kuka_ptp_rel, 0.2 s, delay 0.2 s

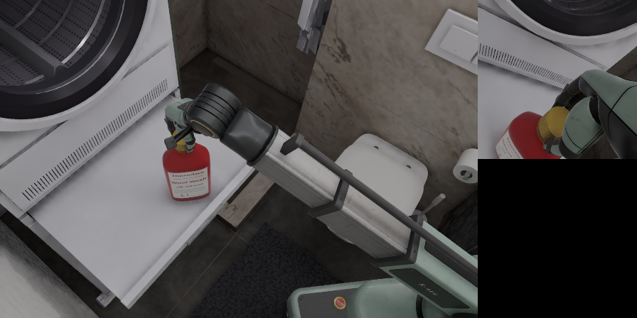R joints -60 116 149 128 -19 -84 31, 444 590 254, -2 2 -100, 90 43 -1, 39, tips 14 21 124, 22 74 125, 4 75 125, -12 68 122. Torso joints 520. Camera -44 553 951, 52 -10 -85, -12 -99 4

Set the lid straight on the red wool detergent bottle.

PTP_REL {A1 -1.08, A2 -0.99, A3 14.1, A4 14.4, A5 -4.85, A6 -9.36, A7 15.32}
GRIP(24.0)
